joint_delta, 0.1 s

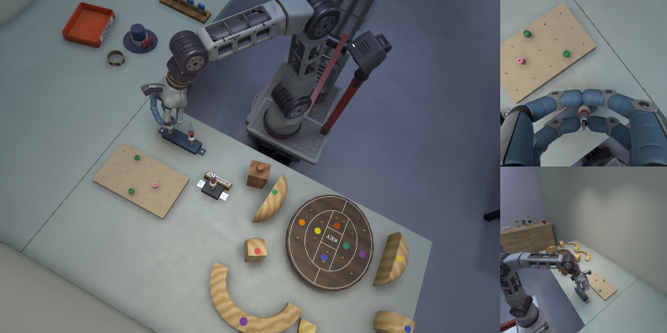R joints 35 0 96 0 61 90, 719 -295 927, 32 -22 -92, -57 -82 0, 0, tips 18 -8 130, 18 6 130, -18 12 130, -18 -12 130. Torso joints 54. Base. Camera 1119 85 1781, -41 -8 -91, -45 89 12

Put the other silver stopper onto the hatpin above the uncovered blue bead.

R500500501500499500500t500500499i500500499m500498499r500502499
